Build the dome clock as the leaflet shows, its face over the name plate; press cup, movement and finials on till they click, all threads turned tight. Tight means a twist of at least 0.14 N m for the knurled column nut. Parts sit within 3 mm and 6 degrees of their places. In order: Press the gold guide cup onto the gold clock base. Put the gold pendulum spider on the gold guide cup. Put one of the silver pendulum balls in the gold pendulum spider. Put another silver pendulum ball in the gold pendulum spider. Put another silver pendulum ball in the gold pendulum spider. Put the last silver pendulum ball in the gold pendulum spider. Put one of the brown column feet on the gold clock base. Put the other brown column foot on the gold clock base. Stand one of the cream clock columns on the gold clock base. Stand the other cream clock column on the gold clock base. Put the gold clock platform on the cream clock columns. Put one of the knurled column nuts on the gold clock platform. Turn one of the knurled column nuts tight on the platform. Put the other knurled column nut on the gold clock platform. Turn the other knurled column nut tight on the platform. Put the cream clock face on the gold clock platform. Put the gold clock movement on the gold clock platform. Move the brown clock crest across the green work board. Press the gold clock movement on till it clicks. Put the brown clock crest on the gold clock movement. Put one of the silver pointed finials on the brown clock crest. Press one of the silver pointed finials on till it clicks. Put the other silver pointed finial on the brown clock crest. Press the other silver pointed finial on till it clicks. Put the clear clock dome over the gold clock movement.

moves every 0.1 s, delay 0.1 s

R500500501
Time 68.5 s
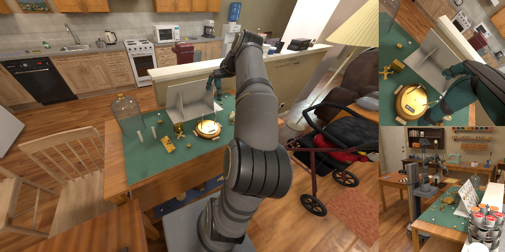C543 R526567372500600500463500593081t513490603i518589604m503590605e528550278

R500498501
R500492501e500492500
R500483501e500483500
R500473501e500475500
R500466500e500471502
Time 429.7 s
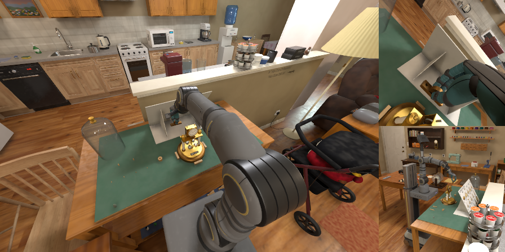C543 R487600366499600500455499589004t513532605i520548605m506548605e527549271

R548499510500504499500
R532510507
R518515505
R508513502
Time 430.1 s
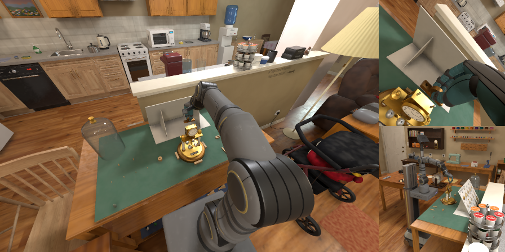C543 R502599369500600500459500591004t513532605i520548605m506548605e528549269

R503508501
hold
hold
hold
R500501501
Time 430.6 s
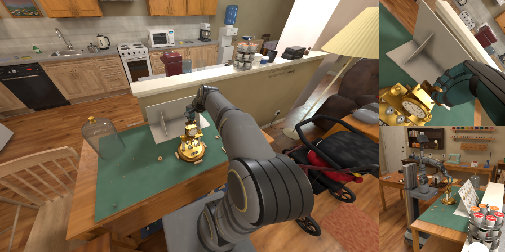C543 R503602369500600500459500591004t513532605i520548605m506548605e528549270

R500502501500500498500
R499504502500499496500
R499504501500499495500
R499504501
R500503501
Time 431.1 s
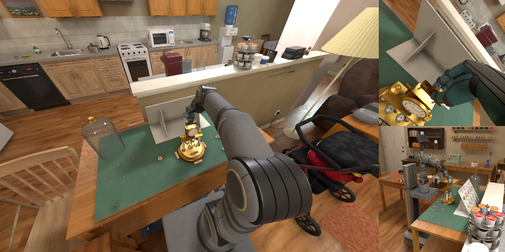C543 R503603370503600500458501591004t513532605i520548605m506548605e528549270

R500503501
R501503501
R500504501
R500505500
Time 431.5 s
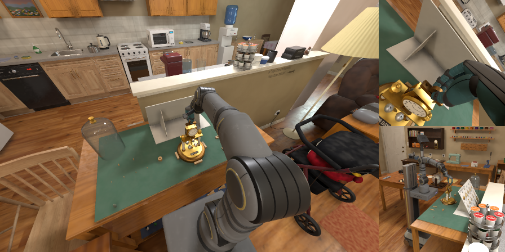C543 R503604370505600500458502591004t513532605i520548605m506548605e528549270

R500506500
R500507500
R501507501
R500507501
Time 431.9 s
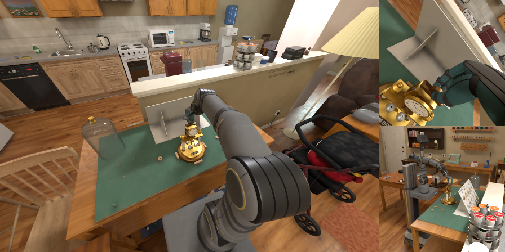C543 R503606369505600500458502591004t513532605i520548605m506548605e528549270

R500507501
hold
hold
hold
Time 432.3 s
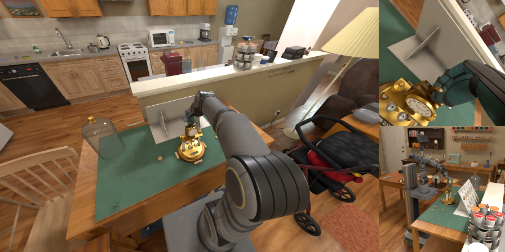C543 R503608370505600500458502591004t513532605i520548605m506548605e528549271

hold
Rt500507498i499496499m500497499
Rt500502500i500499500m500499500
Rt500499500i500501500m500501500
Rt500499500i500501500m500501500
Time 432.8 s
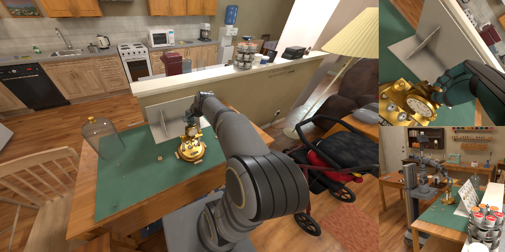C543 R503608370505600500458502591005t513531605i520549606m506548606e528549271

Rt500498500i500502500m500502500
Rt500498500i500503500m500503500
Rt500497500
hold
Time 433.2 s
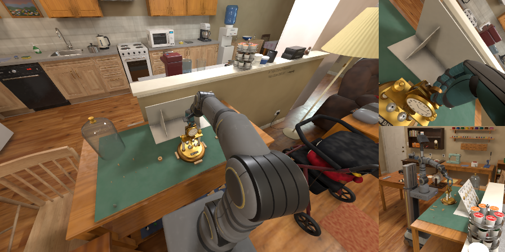C543 R503608370505600500458502591010t513529605i520551606m506551606e528549271

hold
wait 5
R501498501
R501491501
R502484501t500499500i500501500m500501500
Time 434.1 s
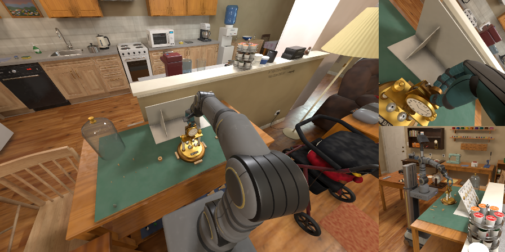C543 R503608370505600500458502591013t513527605i520552606m506552606e528549271

R508482503t500495500i500504500m500504500
R517487507500501500500
R533497514500502501500
R547509519500503501500
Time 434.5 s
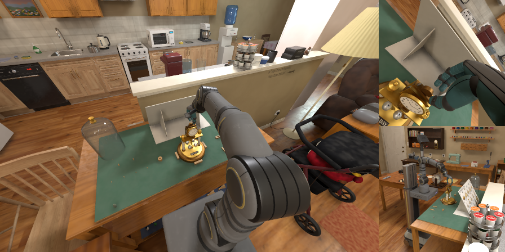C543 R505603371505600500458502591021t513523605i520556606m506556606e528549271

R557518523500503501500
R562524525500504501500
R563527525500504501500
R564529525500505500500
